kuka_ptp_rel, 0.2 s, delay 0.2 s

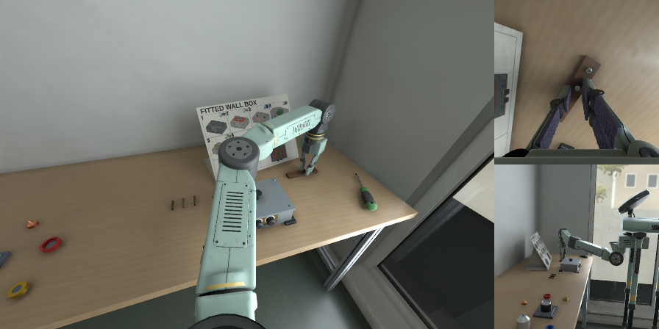R joints 10 102 92 59 78 94 -10, 727 -417 33, 0 0 -100, -86 -50 0, 20. Torso joints 598. Base. Head -16 37. Camera 240 -23 491, 77 -21 -61, -27 -96 0

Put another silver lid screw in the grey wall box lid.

GRIP(0.0)
